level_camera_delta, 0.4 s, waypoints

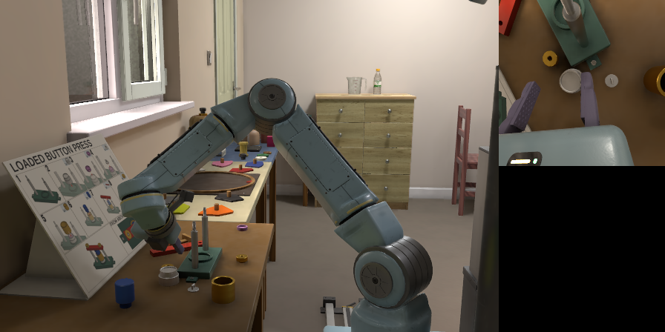R -165 403 1096, 27 77 58, 91 0 -42, 58. Camera 491, 0 19 98, 100 1 0

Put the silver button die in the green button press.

R495565502500504500500
